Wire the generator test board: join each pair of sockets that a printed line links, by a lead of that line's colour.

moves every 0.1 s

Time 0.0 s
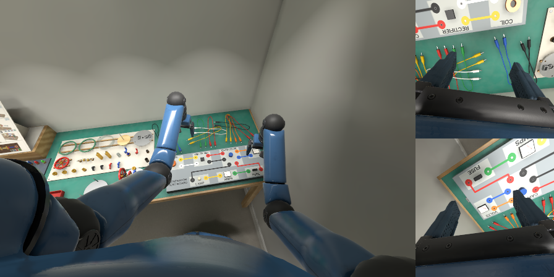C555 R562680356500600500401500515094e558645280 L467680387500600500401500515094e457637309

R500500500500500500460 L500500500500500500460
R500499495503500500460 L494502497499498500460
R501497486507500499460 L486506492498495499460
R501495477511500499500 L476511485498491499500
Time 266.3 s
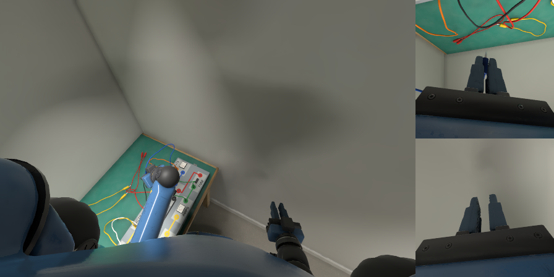C555 R564663293513549586401500515018e545614166 L434679328440573532435480426010e442651235

L541504507513489496500
L545506510511491496500
L546511514508495497500
L545517519506498498500
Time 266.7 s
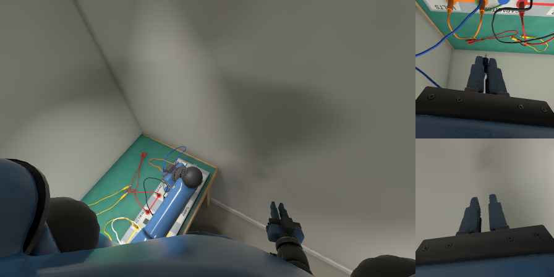C555 R564663293513549586401500515018e545614166 L454683333439570537443494418010e442653246

L539523524504501499500
L531529528502502499500
L520536528502502499500
L511540525503502499500
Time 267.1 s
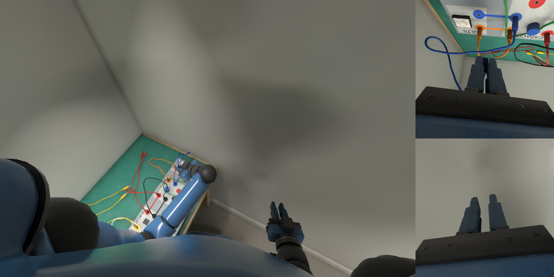C555 R564663293513549586401500515018e545614166 L465697345440569541442498419010e450654257

L504539519503502499500
L500534512502502500500
L499527506
L500519502
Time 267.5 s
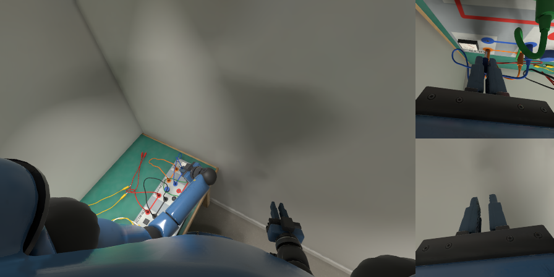C555 R564663293513549586401500515018e545614166 L466711349441567544441500420010e453654261

L500510500
hold
hold
hold
hold
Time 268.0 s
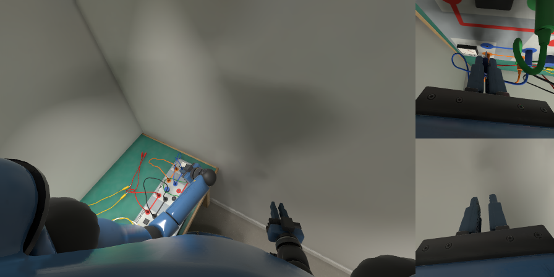C555 R564663293513549586401500515018e545614166 L466712349441568544440500420010e453654262

L500503500
L500505500500501500500
L500506501
L499506500
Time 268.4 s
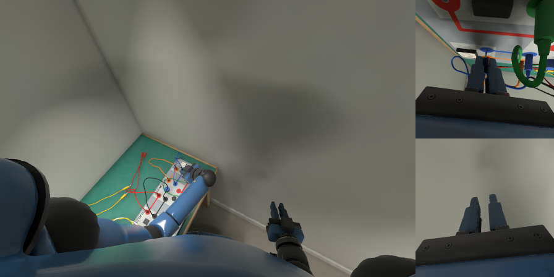C555 R564663293513549586401500515018e545614166 L466714350441568544440500420010e453654262

L499504500
L500504500
hold
hold
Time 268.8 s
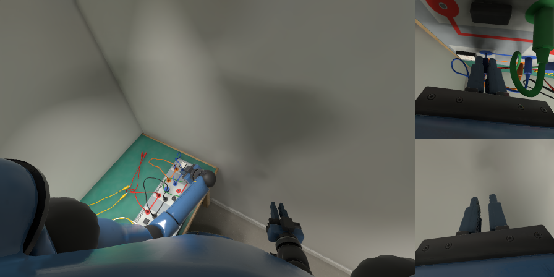C555 R564663293513549586401500515018e545614166 L466716350441567545440500420010e454654263

hold
L499506500499500499500
L499511500
L499511501499500498500
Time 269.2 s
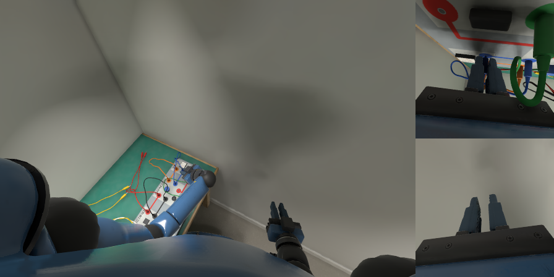C555 R564663294513549586401500515018e545614167 L466717350441568544440500420010e454654263

L499511501498500497500
L499511501498500498500
L499510501499500500500
L500503500
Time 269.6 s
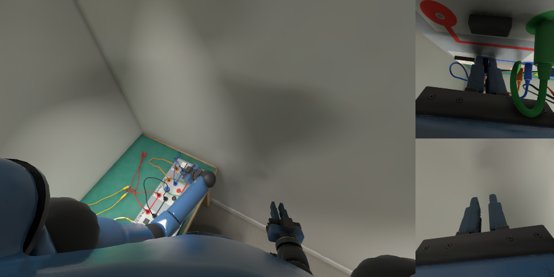C555 R564663294513549586401500515018e545614166 L466718350441568544440500420010e455654264

L500499500
hold
L500498500500500500500
hold
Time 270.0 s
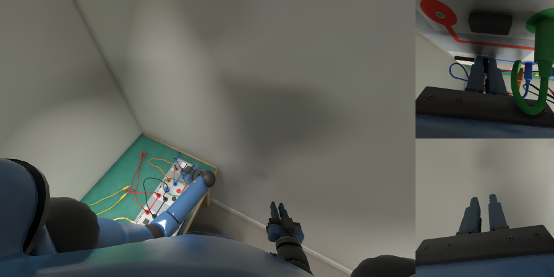C555 R564663293513549586401500515018e545614166 L466718349442569543440500420010e454654263

hold
L500500500500500500500
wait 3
L500500500500500500510
L500500500500500500508
hold
hold
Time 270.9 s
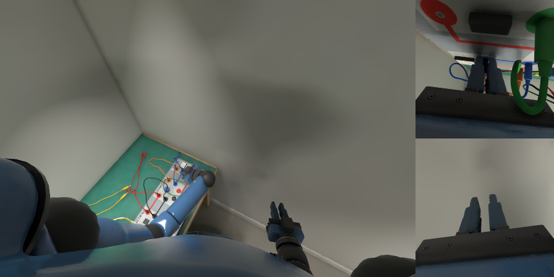C555 R564663293513549586401500515018e545614166 L466718350442569543440500420013e454654263

hold
hold
L500499499
L504490496500500501500
L509480493
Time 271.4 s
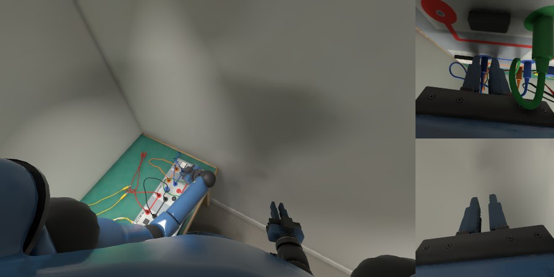C555 R564663293513549586401500515018e545614166 L467716349441568544440500420018e454654262

L508472496503497497500
L504467501506493493500
L497470506507490491500
L491476511508489490500
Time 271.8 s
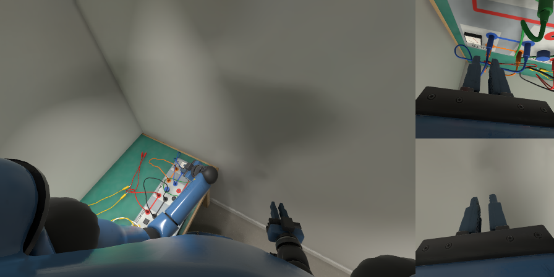C555 R564663293513549586401500515018e545614166 L468703349444570543448511415018e452654261

L487481514508488489500
L486484514508488489500
L485485515508488489500
L484486516508488489500
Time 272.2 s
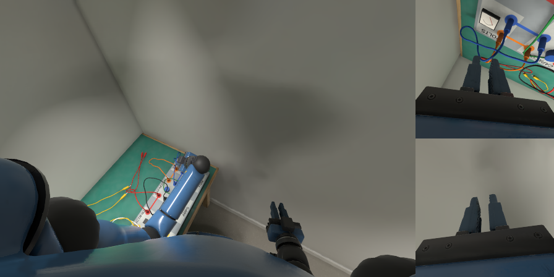C555 R564663293513549586401500515018e545614166 L462696355448574542468529410018e452654261

L483488516508488489500
L482490516508487489500
L481492516508487489500
L481493516507488489500
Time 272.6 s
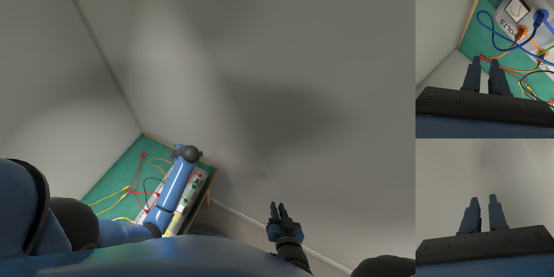C555 R564663293513549586401500515018e545614166 L454691362453578542492543410018e452654264

L480495516507488489500
L479496517507488489500
L478497516507487489500
L478499516507487489500
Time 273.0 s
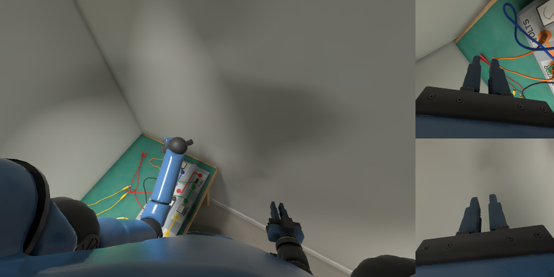C555 R564663293513549586401500515018e545614166 L445690370459581542517552416018e452654267

L478500516507488489500
L477500515507488489500
L477501515506488488500
L477501515506488488500
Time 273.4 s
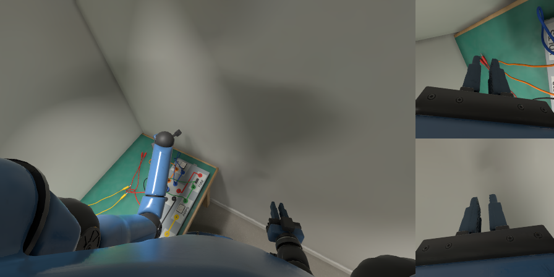C555 R564663293513549586401500515018e545614166 L435690377466583543541555427018e450653272

L477502514506487489500
L478503514506487489500
L478504513506488488500
L478505512506488488500
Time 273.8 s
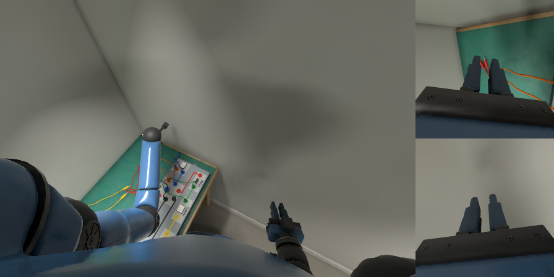C555 R564663293513549586401500515018e545614166 L424691383473585545564551442018e448652277

L478506511506488488500
L478508510506488488500
L479509508505488488500
L479511506505488487500
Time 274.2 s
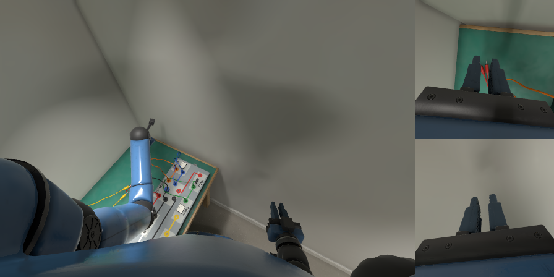C555 R564663293513549586401500515018e545614166 L415695387480586548582541460018e444651281

L480513504506488487500
L481516501506488488500
L483519496506488488500
L485522492506488488500
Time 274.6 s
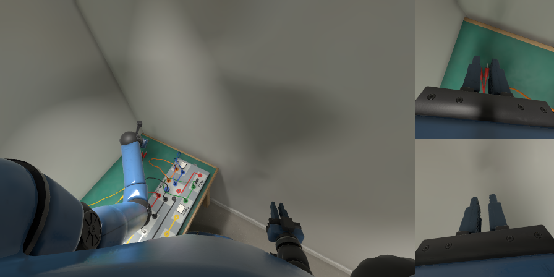C555 R564663293513549586401500515018e545614166 L406702388487584552594527480018e441650281

L487525488506488488500
L488527485507489488500
L489526485507490489500
L492525486506491490500
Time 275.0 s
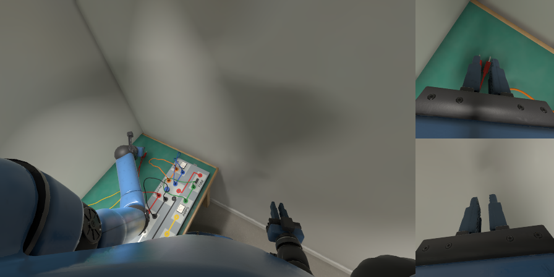C555 R564663293513549586401500515018e545614166 L401714382493580559600510498018e440651277

L494521488504492492500
L495516490503494494500
L497509494502496497500
hold
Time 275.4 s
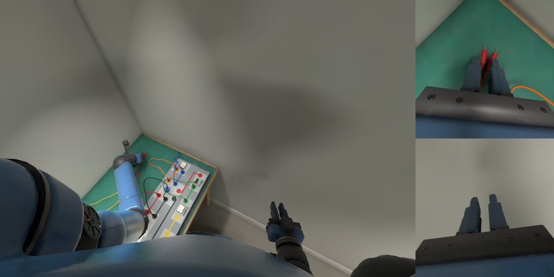C555 R564663293513549586401500515018e545614166 L399721378495578563600500508018e440652274

hold
hold
L499506515503500500500
L498512529506499500500
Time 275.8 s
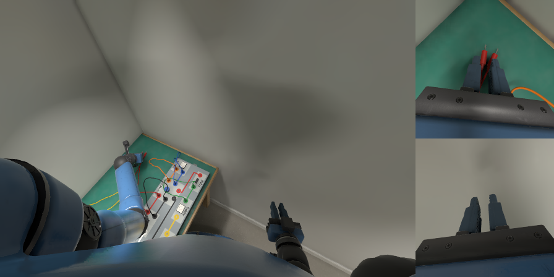C555 R564663293513549586401500515018e545614166 L398722380495576564600500509018e439651277

L497513529505499500500
L497512523503499500500
L500501500500500500500
hold
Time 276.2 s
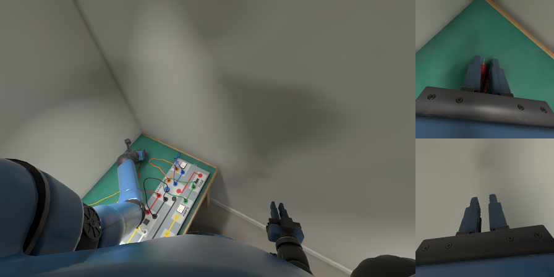C555 R564663293513549586401500515018e545614166 L398725386494574567600499509018e436650281

hold
hold
hold
hold
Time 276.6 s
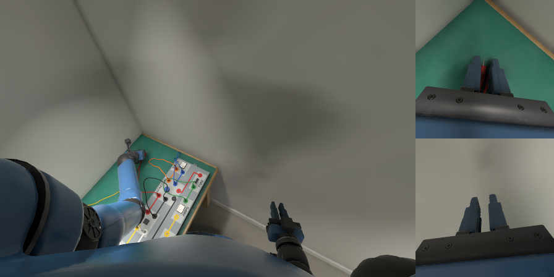C555 R564663293513549586401500515018e545614166 L398725386494574567600499509018e436649282

hold
hold
hold
hold
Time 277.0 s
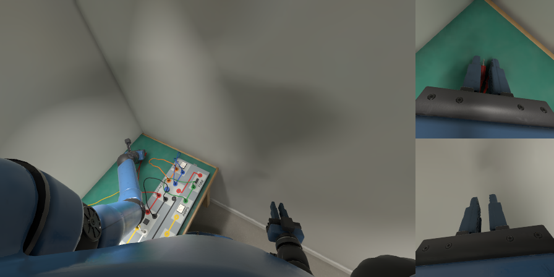C555 R564663293513549586401500515018e545614166 L398725386494574567600499509018e436649282

hold
hold
hold
L499498505
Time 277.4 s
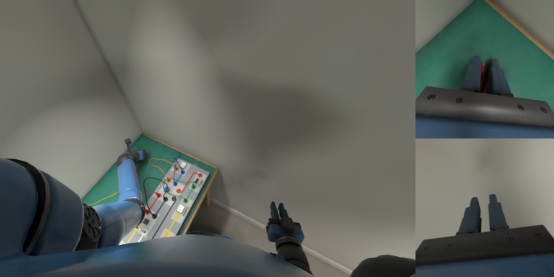C555 R564663293513549586401500515018e545614166 L398725386494574567600499509018e436649282

L499496510501499501500
L498497513
L499501513
L499505509
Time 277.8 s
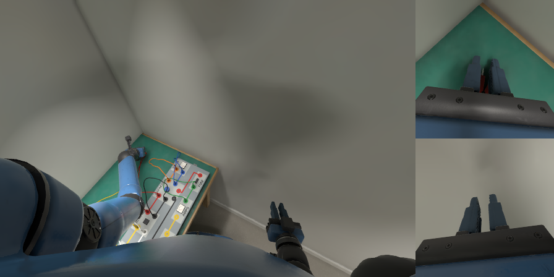C555 R564663293513549586401500515018e545614166 L397724391493573568599500510018e434648287

L499508503
L500508499
L500505498
hold
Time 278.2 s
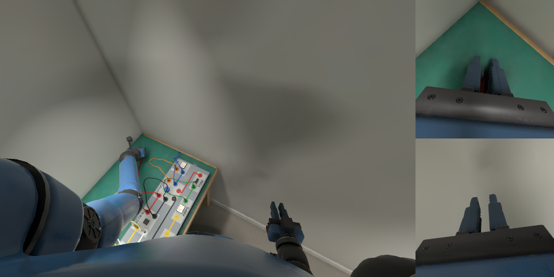C555 R564663293513549586401500515018e545614166 L397727392493573568599500510018e433647289

L500500499
L500500500500500500482
L500500500
hold
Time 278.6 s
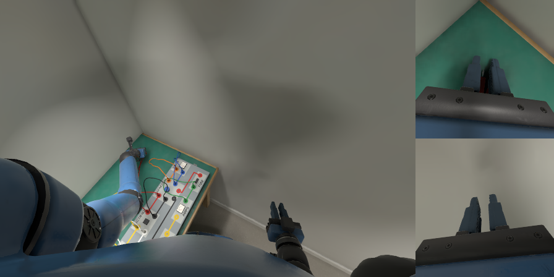C555 R564663293513549586401500515018e545614166 L397727392493573568599500510013e433647289

hold
hold
hold
L499500501
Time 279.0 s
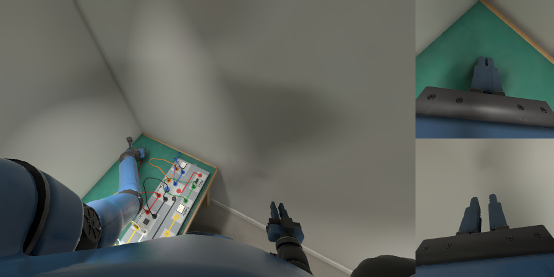C555 R564663293513549586401500515018e545614166 L397727392493573568599500510002e433647289

L496500505
L493499510
L493500511
L493500509500500500517
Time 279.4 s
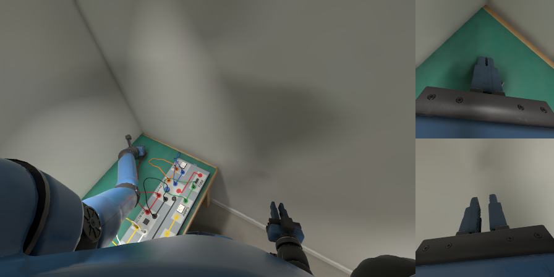C555 R564663293513549586401500515018e545614166 L394727395493573568599500510002e431644294

L496500505
hold
hold
L500499500
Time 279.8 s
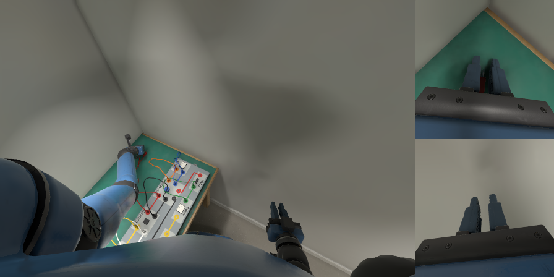C555 R564663293513549586401500515018e545614166 L394727396493573568599500510019e429643296

L500493497
L501488492
L502488483498500500500
L503491476496500500500
